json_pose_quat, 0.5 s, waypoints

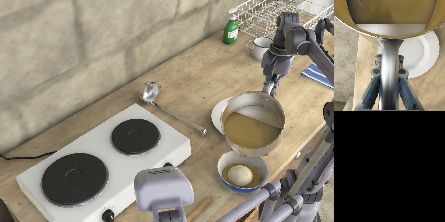R 231 -188 204, -3 13 -99, 98 21 0, 1. Camera -146 635 905, 52 -53 -66, -72 -70 0
{"arm": {"position": [0.231, -0.188, 0.204], "rotation": [0.050, -0.628, -0.776, -0.041], "gripper": 0.001}}

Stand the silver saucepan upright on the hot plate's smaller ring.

{"arm": {"position": [0.335, -0.081, 0.178], "rotation": [0.158, -0.773, -0.581, -0.200], "gripper": 0.000}}
